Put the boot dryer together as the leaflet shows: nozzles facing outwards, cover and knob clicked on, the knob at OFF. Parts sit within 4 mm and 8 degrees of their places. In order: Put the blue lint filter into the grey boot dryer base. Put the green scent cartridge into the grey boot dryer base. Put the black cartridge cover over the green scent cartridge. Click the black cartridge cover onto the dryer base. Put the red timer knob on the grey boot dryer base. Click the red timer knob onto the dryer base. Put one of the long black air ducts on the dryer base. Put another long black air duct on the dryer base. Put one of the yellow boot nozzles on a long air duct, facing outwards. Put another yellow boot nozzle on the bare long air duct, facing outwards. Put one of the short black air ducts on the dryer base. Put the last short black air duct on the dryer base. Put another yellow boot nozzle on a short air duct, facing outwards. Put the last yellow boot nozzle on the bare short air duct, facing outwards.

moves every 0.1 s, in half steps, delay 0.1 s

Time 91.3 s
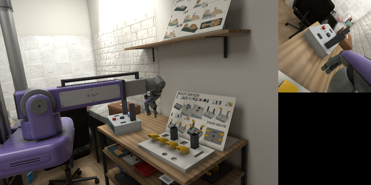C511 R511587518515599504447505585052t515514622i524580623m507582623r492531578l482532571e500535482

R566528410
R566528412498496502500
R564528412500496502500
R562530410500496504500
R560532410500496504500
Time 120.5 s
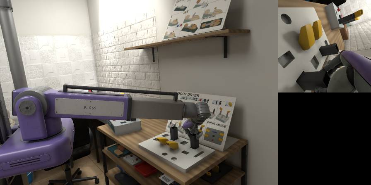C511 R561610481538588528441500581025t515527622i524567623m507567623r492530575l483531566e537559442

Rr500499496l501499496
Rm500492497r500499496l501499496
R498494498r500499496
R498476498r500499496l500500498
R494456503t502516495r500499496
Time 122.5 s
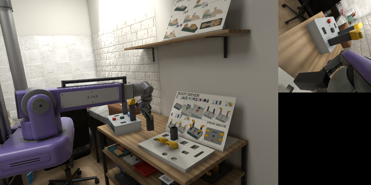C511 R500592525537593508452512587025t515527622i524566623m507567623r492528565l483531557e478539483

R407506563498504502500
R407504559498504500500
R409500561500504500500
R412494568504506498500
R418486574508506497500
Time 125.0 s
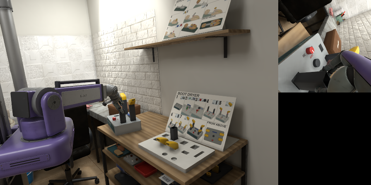C511 R457592568543589518464498593025t515527622i524566623m507567623r492528565l483531557e438543511

R502512498
Rt503516496r500501498l501500500
hold
hold
R500510498
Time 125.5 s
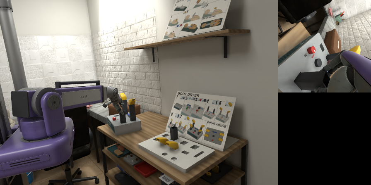C511 R457593568543589518464498593025t516526622i524566623m507567623r492529564l483531557e438544511

R500522498
R500526498
R500522498502500500500
R500514498
hold
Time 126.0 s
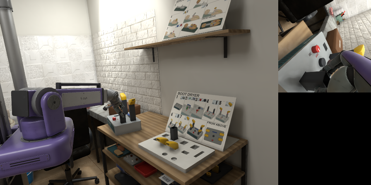C511 R457599568543589519464497593025t515526622i524566623m507567623r492529564l483531557e438549511

hold
Rt502512497i499493499m499495499
Rt501504499i500498500m500498500r500500499
Rt500499500i500501500m501500500r500500499
R502502498m500500499r499500500
Rt500499500i500501500m500501500r499500500
Rm500501500r500500499
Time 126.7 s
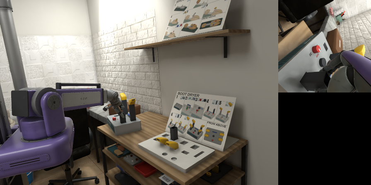C511 R457599568543589519464497593028t515525622i524568624m507568623r492529565l483531557e438549511

Rt501497500i500503500m500503500r500500499
Rt501494500i500507500m500506500r500500503l500500503
Rt500494500i500508500m500507500r499501507l500500508
Rt500497500i500506499r499501505l500500506
Ri500502499r500500503l499501509
Rr500501503
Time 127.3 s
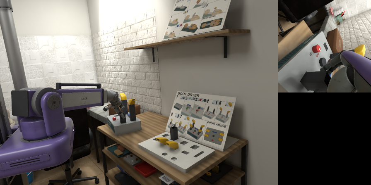C511 R457599568543589519464497593042t515519622i524576623m507576623r492530571l483530563e438549511

Rr500501503
Rr500501503
Rr499501503l501501502
Rr499501503l501501502
Rl501501502
Rr500500501
R500494498
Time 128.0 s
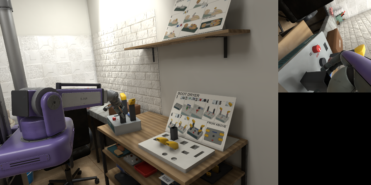C511 R457599568543589519464497593042t515519622i524576623m507576623r491531578l482532570e438549511

R498474498
R494450497498498502500
R481430488492492505500
R470416479489488507500
R470412463485482509500
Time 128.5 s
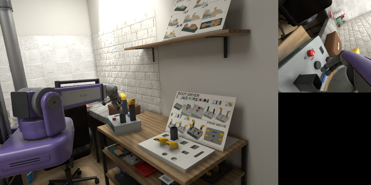C511 R455588566540590517461500592042t515519622i524576623m507576623r491531578l482532570e438542511

R485418451481478512500
R529448445483480510500
R570480449487486507500
R594504453492492505500
R601518459496496502500
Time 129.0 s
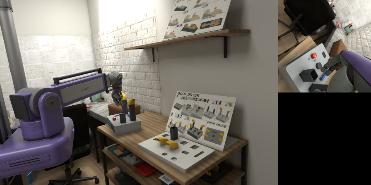C511 R463575553531594511447508584042t515519622i524576623m507576623r491531578l482532570e451526505

R598526457
R592528453500500496500
R589528446499500494500
R585528438499500494500
R580524428499498492500
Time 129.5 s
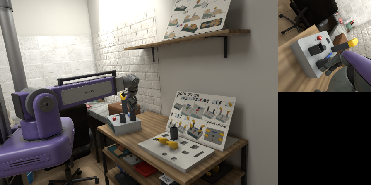C511 R487583541533594511446509584042t515519622i524576623m507576623r491531578l482532570e471532496

R571522423499498490500
R571520421499496490500
R573518425499496492500
R582518434501496494500
R589520446506494497500
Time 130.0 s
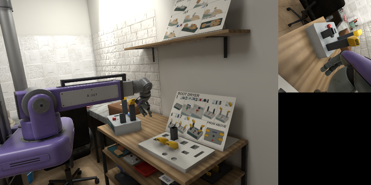C511 R507588522538591513444512582042t515519622i524576623m507576623r491531578l482532570e485537481

R596520455510494499500
R601522463512496499500
R599526467512498499500
R594530469514500499500
R576536473512500499500
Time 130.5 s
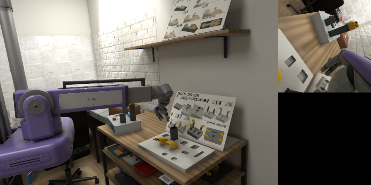C511 R532595513538589524441503581042t515519622i524576623m507576623r491531578l482532570e509545470

R550538479508500499500
R525526488
hold
R500498498
hold
R498502498
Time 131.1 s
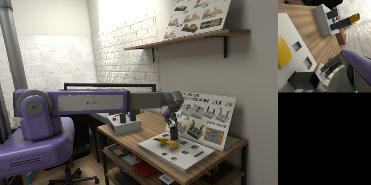C511 R539601511538588527441500581042t515519622i524576623m507576623r491531578l482532570e516551467

R498518498
R498536498
R498542498
R498536498
R498520498
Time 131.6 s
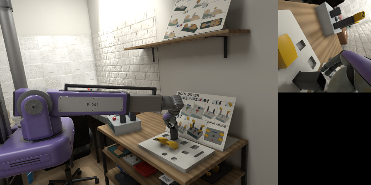C511 R539608511538588527441500581042t515519622i524576623m507576623r491531578l482532570e516558467

hold
hold
hold
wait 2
R498496498
hold
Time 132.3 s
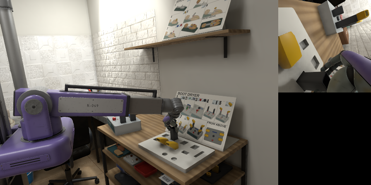C511 R539610511538588527441500581042t515519622i524576623m507576623r491531578l482532570e516558468

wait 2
Rt500504500i500497500m500496500
Rt500508500i500493500m500492500
Rt500510500i500490500m500490500
Ri500490500m500494500
Rt499500500i500495500
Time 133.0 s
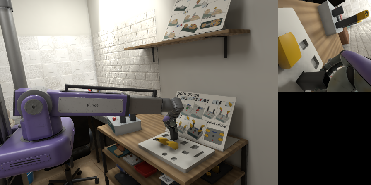C511 R539610511538588527441500581028t516526623i524568623m507568623r491531578l482532570e516558468

Rt500505498i499499499m499497499
Rt501512496i499497499m499495498r500499497l501500498
Rt502518494i499495498m499493497r500499496l501499496
Ri499492499m500492497r500499496l502499496
Rm500491497r500499496l502500496
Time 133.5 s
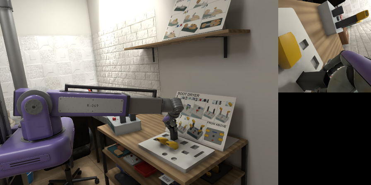C511 R539610511538588527441500581025t516527622i524568623m506568623r491531576l482531567e516558468

Ri499491498r500499496l502500496
Rr500499496l501499496
Ri499492498r500499496l501499496
Rr500499496l500499496
R500486498r500499496
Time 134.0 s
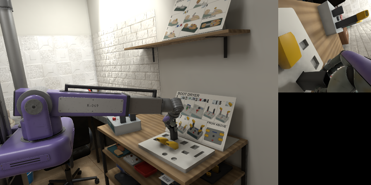C511 R539610511538588527441500581025t516527622i524567623m506567623r492529571l484530561e516558468

R498466498r500499496l500500498
R495442507502500498500r500500496
R486422519500500496500
R477408534499502494500r500500497l500501499
R468404543499502492500
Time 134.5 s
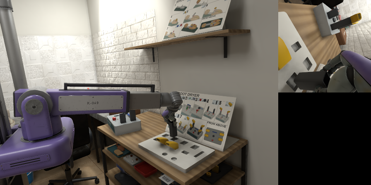C511 R537597514540588527441502581025t516527622i524567623m506567623r492528566l483530557e512545471

R464406546499504492500
R458408548501504492500t500515495r500501498
R454410548501504492500
R450410549501504492500
R446414549503504492500
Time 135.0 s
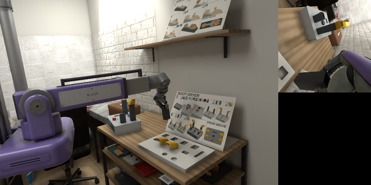C511 R527573526547585525445506583025t515527622i524567623m506567623r492529564l483531556e498525481

R444418551505506493500
R439420554505506493500
R437428556506506495500
R433436560506506495500
R430444565506508497500
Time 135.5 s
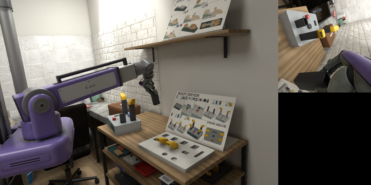C511 R512553541553581525450507586025t515527622i524567623m506567623r492529564l483531556e481511492

R426454569506508499500
R424466571506506501500
R420478572506506503500
R416486568504506504500
R412492566503504506500
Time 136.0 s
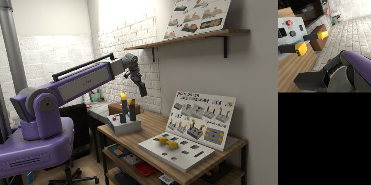C511 R492544560554581524456503590025t515527622i524567623m506567623r492529564l483531556e463506507

R412500564503504506500
R416514566503504508500t502515496
R422526569503504508500
R428538571501504508500
R434548572499504506500
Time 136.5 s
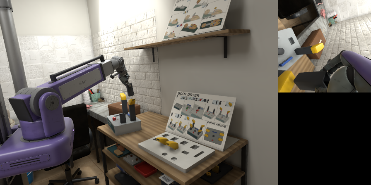C511 R472546576551583523459500591025t515527622i524567623m506567623r492529564l483531556e449508519

R438554570499504506500
R442560570499502506500
R444566567499502506500
R446570565499502506500
R447572561498502504500
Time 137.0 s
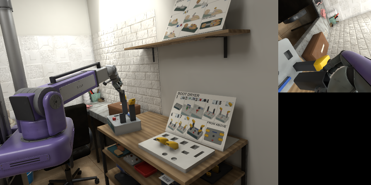C511 R456561595547586519463500593025t515527622i524567623m506567623r492529564l483531556e438519537

R449576555498502504500
R450578549
R456580542500500502500
R465570531500500502500
R478556518
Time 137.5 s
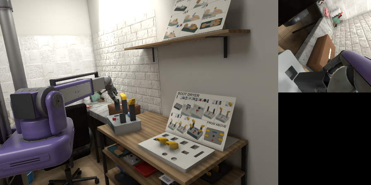C511 R442584611545588517464500593025t515527622i524567623m506567623r492529564l483531556e426538553

R489536509500500502500
R496516502
hold
hold
hold
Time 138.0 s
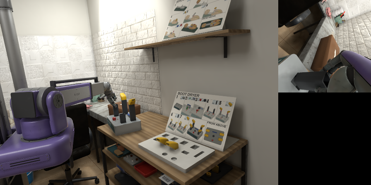C511 R440591613544588517464500593025t515527622i524567623m506567623r492529564l483531556e425542555

hold
R501502494502496500500
R503506492504494500500
R503510494504496500500
R502512498
R500508498
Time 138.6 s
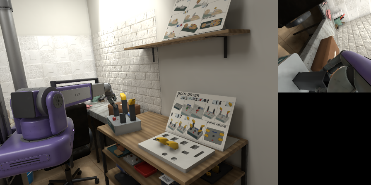C511 R440592612543588520462498592025t515527622i524567623m506567623r492529564l483531556e426545553

hold
hold
hold
R500510498
R500520498
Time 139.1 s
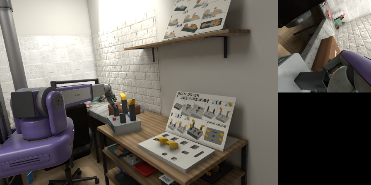C511 R440594612543588520462498592025t515527622i524567623m506567623r492529564l483531556e426546553

R500526498
R500524498
R500514498
Rt500515496
hold
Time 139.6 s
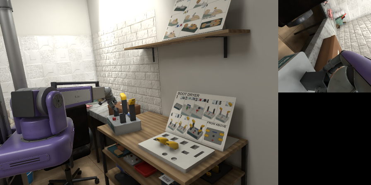C511 R440599612543588520462498592025t515527622i524567623m506567623r492529564l483531556e426550553

hold
Rt501508498i499496499m500496498
Rt501500500i500501500m501500500r500499500
Rm500501500r500500501
R502500498t500499500i500501500r500501500
Ri500501500m499501500r500500499
Rt500499500i500501500m500501500r500500499
Rt500495500i500505500m500505500r499500500
Rt500492500i500508500m500509500r500500503l500500502
Rt500490500i500511500m500511500r499501509l500500509
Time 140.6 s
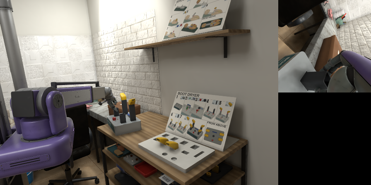C511 R440599612543588520462498592034t515522622i524572623m506572623r492529565l483531557e426550553

Rl500500506
R500498498r500501506l500501509
Rr500501503l500501505
Rr500501503l499501504
Rr500501503l500501502
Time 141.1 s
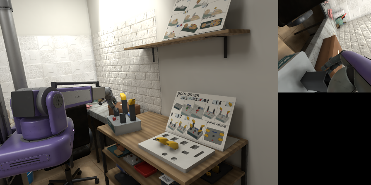C511 R440599612543588520462498592052t515514622i524581623m506581623r492530575l482531567e426550553

Rl500501502
Rl500501503
R502484498
R504462496
R513436487
R526418474500498500500
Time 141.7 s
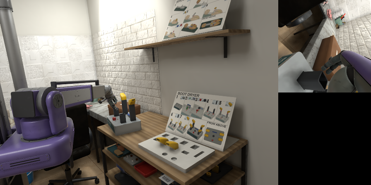C511 R441592611543588520462498592053t515514622i524581623m506581623r492531578l482533570e427544552

R537412460502496502500
R544412452
R549416445502496500500
R553420439500496500500
R554426433500494500500
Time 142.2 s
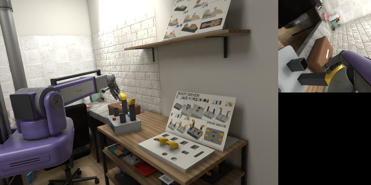C511 R451572600542588522459497591053t515514622i524581623m506581623r492531578l482533570e435530542

R556434429500494500500
R559446422500494498500
R563458418498494498500
R564472416496494500500
R568484411494494501500
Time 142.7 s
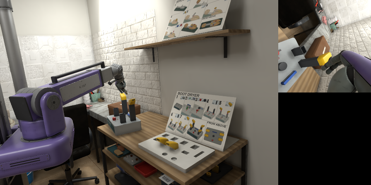C511 R468558579541588524453497588053t515514622i524581623m506581623r492531578l482533570e451516521

R568496411494496501500
R570506411494496501500
R568514413492496501500
R566520414492496501500
R566522412494496501500
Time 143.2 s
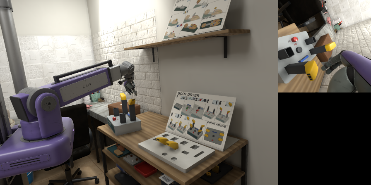C511 R483559559539589522449501586053t515514622i524581623m506581623r492531578l482533570e463515507

R566522408494496503500
R564522406496496502500
R562522408496496500500
R562524408498494500500
R560528410500494502500
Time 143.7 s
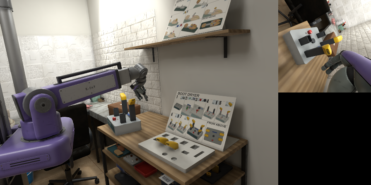C511 R500565536537590522446502584053t515514622i524581623m506581623r492531578l482533570e478519489

R562534412500494504500
R561542416500494504500
R561548418502494504500
R559556418502494504500
R557560422502494504500
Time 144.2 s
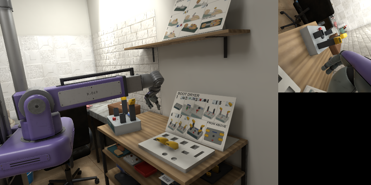C511 R517577512533591527440498580053t515514622i524581623m506581623r492531578l482533570e497531468

R553564423505494506500
R549566425505494506500
R545570426507496505500
R540574428507496505500
R534576431507498505500
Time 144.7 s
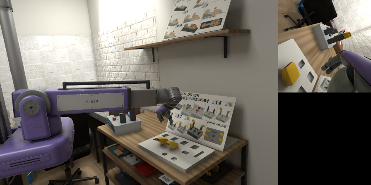C511 R529595493527590534436490577053t515514622i524581623m506581623r492531578l482533570e512548451

R527576439506498503500
R518570454504498502500
R510550473502500502500
R503522488
hold
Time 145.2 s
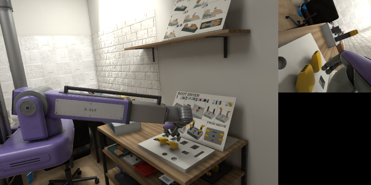C511 R533610483524589538436485575053t515514622i524581623m506581623r492531578l482533570e518562441

hold
hold
R500522498
R500544498500498498500
R500550498
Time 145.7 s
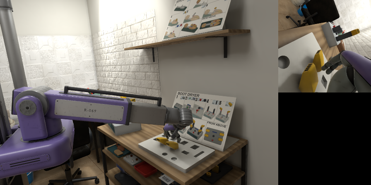C511 R534615483524589538436486575053t515514622i524581623m506581623r492531578l482533570e518565441

R500540500
R500524498
R498508498
hold
hold
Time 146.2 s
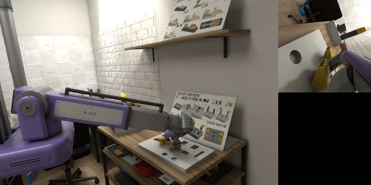C511 R533620483524589538435486575053t515514622i524581623m506581623r492531578l482533570e518570442

Rt500502500i500498500m500498500
Rt500505500i500494500m500494500
Rt500508500i500491500m500491500
Rt500510500i500489500
Ri500496500m500494500
Rt500497499i500501500m500498499
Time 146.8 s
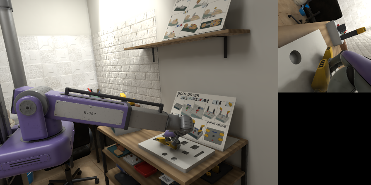C511 R533620483524589538435486575038t514520623i524572623m506573623r492531578l482533570e518570442

Rt501503498i499498499m500496498r500500498l501499499
Rt502509497i499494499m500494498r500499496l501499496
Rt502513497i499493499m500494498l502499496
Rt501514497i500492499m500492498r500499496l502499496
Rr500499496l502500496
